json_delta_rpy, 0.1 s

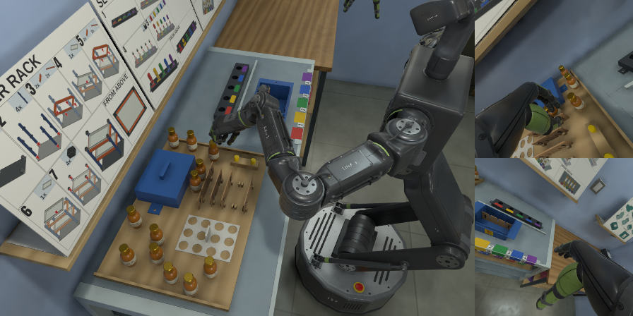R 314 -373 1167, 0 0 -100, 100 0 0, 96, tips 15 -12 123, 21 106 124, 4 106 125, -13 107 122, -28 104 102. L 523 289 975, 9 1 -100, -96 -25 -9, 14, tips 15 -32 124, 24 -62 125, 6 -61 126, -10 -40 66, -21 -39 60. Base. Camera 112 956 1778, 32 -58 -75, -88 -48 0

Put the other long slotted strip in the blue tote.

{"left": {"position": {"x": -0.6, "y": 23.2, "z": -0.2}}}
